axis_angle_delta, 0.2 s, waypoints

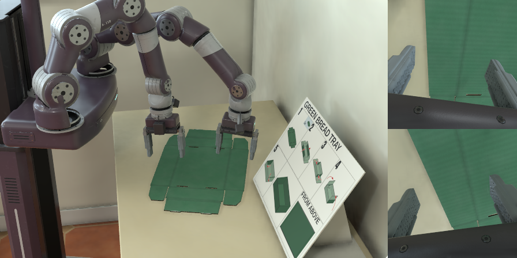R 321 -12 54, 8 -6 -99, 99 -10 9, 94. L 535 8 58, -8 5 -100, -99 11 8, 94. Base. Camera 635 -1638 980, -12 88 -46, 99 13 -1

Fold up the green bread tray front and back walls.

right position: 0.1 0.0 -0.7
left position: 0.0 0.0 -0.7; rotation: 1.00 0.08 0.00 0.3
base: 0.0 0.0 0.0
